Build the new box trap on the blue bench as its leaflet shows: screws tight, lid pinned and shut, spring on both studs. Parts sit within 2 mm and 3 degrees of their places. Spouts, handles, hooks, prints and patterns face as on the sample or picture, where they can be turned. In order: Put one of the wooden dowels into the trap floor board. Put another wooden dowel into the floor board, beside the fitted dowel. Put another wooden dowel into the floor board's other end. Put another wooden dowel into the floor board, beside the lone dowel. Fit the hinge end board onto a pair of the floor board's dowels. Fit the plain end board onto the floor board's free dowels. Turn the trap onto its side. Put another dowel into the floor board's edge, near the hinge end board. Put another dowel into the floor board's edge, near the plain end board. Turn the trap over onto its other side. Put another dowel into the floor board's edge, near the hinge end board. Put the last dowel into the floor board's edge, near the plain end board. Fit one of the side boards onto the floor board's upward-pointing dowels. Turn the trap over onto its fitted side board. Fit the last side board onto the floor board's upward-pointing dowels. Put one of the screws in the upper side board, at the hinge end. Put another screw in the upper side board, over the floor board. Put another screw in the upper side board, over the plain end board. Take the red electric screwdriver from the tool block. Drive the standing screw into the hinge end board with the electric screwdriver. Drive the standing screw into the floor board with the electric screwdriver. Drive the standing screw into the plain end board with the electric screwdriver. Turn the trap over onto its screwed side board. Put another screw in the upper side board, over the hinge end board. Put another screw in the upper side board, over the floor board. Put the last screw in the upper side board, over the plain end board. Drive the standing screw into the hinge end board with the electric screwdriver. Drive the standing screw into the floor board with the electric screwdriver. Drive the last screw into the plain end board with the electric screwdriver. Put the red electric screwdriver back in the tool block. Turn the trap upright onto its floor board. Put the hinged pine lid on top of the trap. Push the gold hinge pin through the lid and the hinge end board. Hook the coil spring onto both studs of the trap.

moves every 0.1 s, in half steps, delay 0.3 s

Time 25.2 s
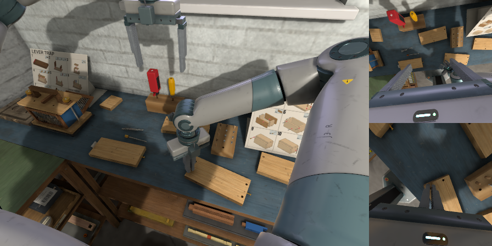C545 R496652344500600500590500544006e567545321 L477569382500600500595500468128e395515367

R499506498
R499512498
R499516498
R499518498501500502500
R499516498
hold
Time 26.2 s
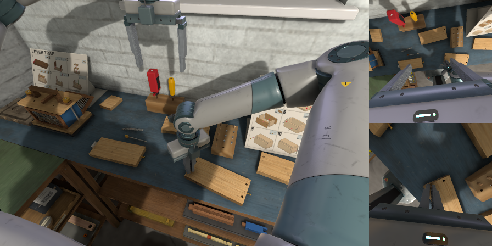C545 R496653344500600501590500544006e567546322 L477569382500600500595500468128e395515367

R499522498
hold
hold
hold
R499514498
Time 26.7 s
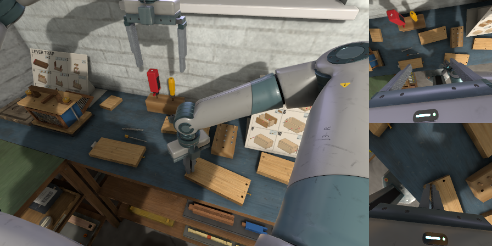C545 R496654344500600501590500544006e567547322 L477569382500600500595500468128e395515367

R499508498
R499504498
R499498498502500499500
hold
R497498499502500499513
L499498496
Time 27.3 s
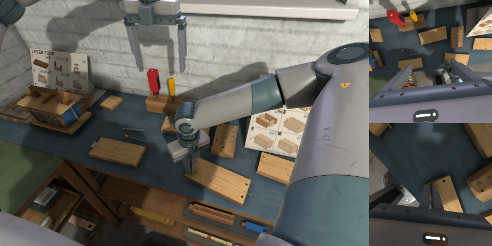C545 R496654344500600501590500544006e567547322 L477569382500600500595500468128e395516367

hold
R499498498
hold
hold
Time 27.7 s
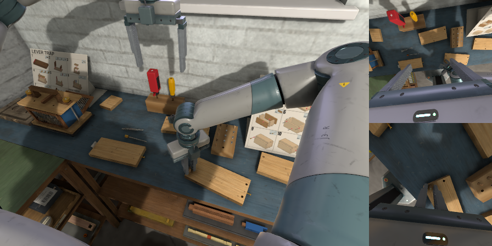C545 R495654344500600501590500544019e567546322 L477569382500600500595500468128e395515367

R499486498 L484500503
R502472499 L467498509
R506458504e506470487 L437498519
R515454512 L416498526
R533460529 L418498525
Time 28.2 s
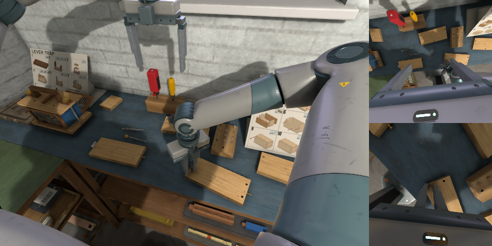C545 R495654344500600501590499544019e567546322 L477569382500600500595500468128e394515367

R556466549 L435498520
R582472570498500501500 L463500510
R600476585e544504467
R605482587e535508473
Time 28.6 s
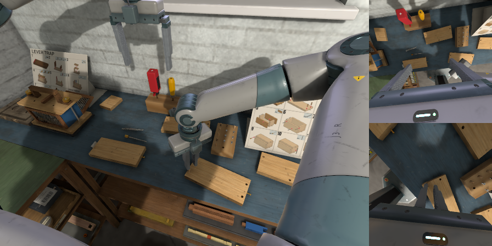C545 R497648345500600501590499544019e569541319 L467569386500600500595500468128e384518368

R597490582e527512480
R573494562
R550498542 L497498497
R527498523
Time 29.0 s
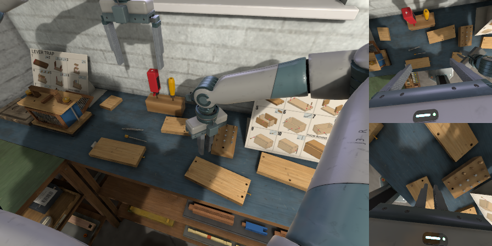C545 R510643357500600500590500544019e576541313 L461569388500600500595500468128e380518368

hold
hold
hold
hold
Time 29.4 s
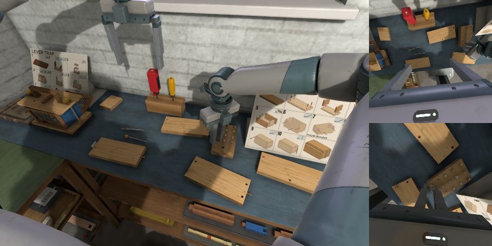C545 R523642368499600500590501544019e579543311 L461569388500600500595500468128e380518368

R497506499
R499516498
R499526498
R499530498
R499528496
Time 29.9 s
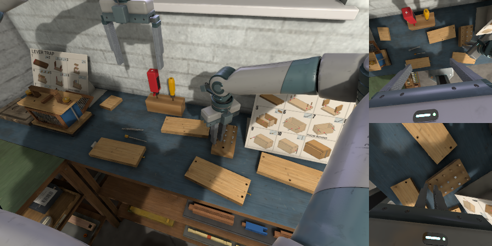C545 R523642368500600501590500544019e579543311 L461569388500600500595500468128e380518368

R499524496
R499514498
R499506498
hold
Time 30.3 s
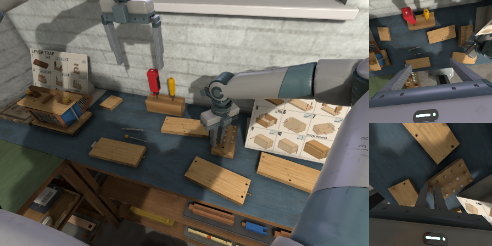C545 R523647368500600500590500544019e579546312 L461569388500600500595500468128e380518368

hold
R499500498499500498481
hold
R499498498
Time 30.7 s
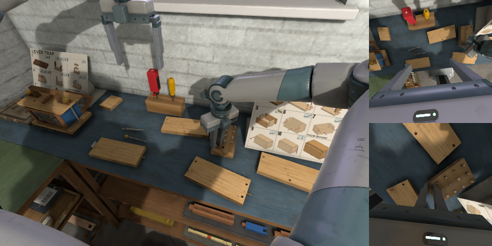C545 R523649368500600501590500544019e579547313 L461569388500600500595500468128e380518368

hold
hold
hold
R499486498
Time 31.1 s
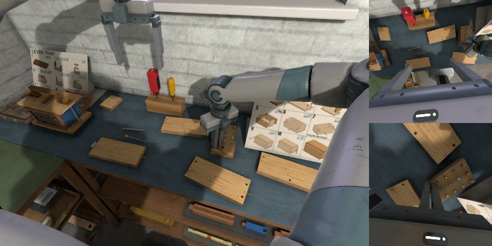C545 R523649368501600500590499544006e578547313 L461569388500600500595500468128e380518368

R499472498
R499452496e498472494
R496440495e499468492
R486450490e496470495
R473472482e491484503
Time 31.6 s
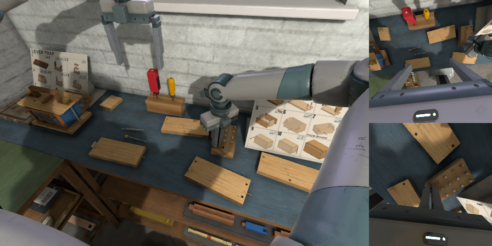C545 R523647368501600500590499544006e578546313 L461569388500600500595500468128e380518368

R449502466e478496518
R428522454e471504527
R410534445e463510535
R407536442e458514539
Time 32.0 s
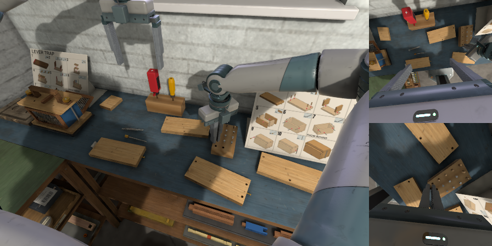C545 R521640367501600500590499544006e578541312 L461569388500600500595500468128e380518368

R425530451e465514533
R446520465e474512523
R472510480e487510513
Re494506506
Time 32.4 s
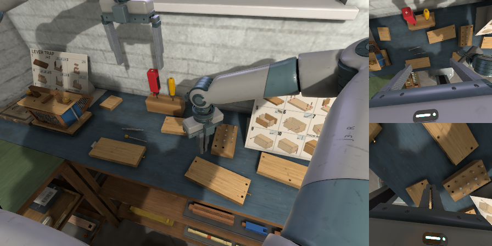C545 R507645358501600500590499544006e573541317 L460569388500600500595500468128e380518368

hold
hold
hold
R501506496
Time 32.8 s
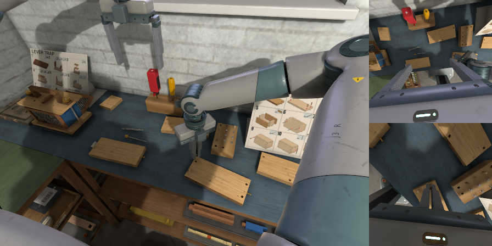C545 R502647355501600500590499544006e569543319 L460569388500600500595500468128e380518368

R503514495
R503520495499500503500
R501520496
R501516496
R499512498
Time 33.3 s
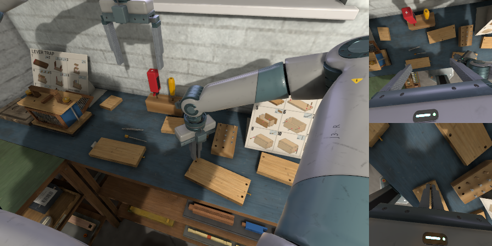C545 R502649355501600500590499544006e569543320 L460569388500600500595500468128e380518368

R499506498
hold
R499502498
hold
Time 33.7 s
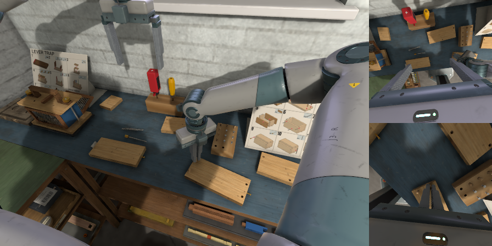C545 R502652354499600499590501544006e570546320 L461569388500600500595500468128e380518368

hold
R499506498
R499512498
R499518498
R499524498
R499526498
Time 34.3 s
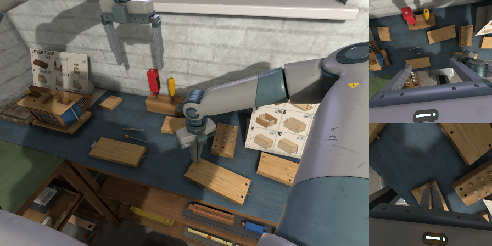C545 R502652355500600500590500544006e570546320 L460569388500600500595500468128e380518368

R499528498
hold
hold
hold
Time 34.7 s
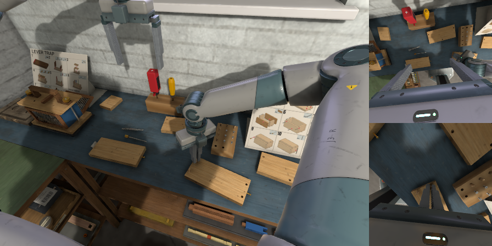C545 R502653354500600500590500544006e570547320 L460569388500600500595500468128e380518368

R499516498
R499510498500500500500
R499504498
R499500498
R499498498
R499498498500500500513
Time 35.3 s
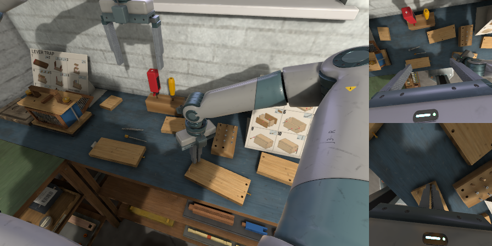C545 R502654354500600500590500544006e570548320 L461569388500600500595500468128e380519368

hold
hold
hold
hold
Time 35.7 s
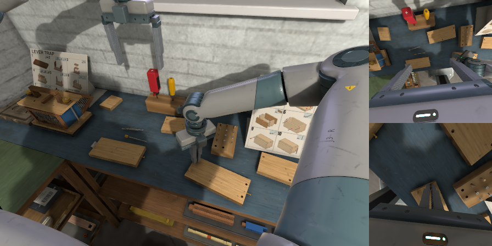C545 R502654355500600500590500544011e570548320 L461569388500600500595500468128e380518368

hold
R499486498e501490497
R502472499e499480496
R508456504
R517446513
R538442532
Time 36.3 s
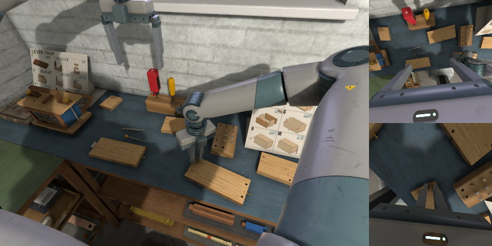C545 R502654355500600500590500544019e570547320 L460569388500600500595500468128e380518368

R559442550
R577446567
R585456573e523496480
R585480571e517508488
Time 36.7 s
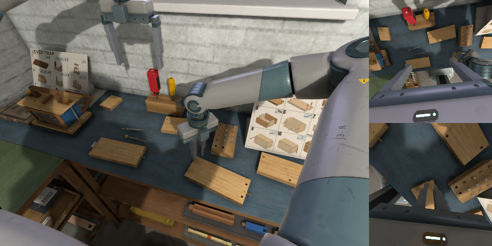C545 R504646357500600500590500544019e571542318 L460569388500600500595500468128e380518368

R573504562e511520496
R556520547e504528505
R537526530
R520518516502498499500
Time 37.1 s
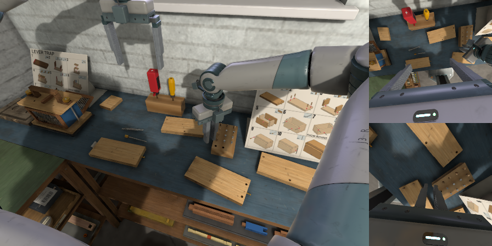C545 R518638369499600500590501544019e576541314 L461569388500600500595500468128e380518368

hold
hold
hold
hold
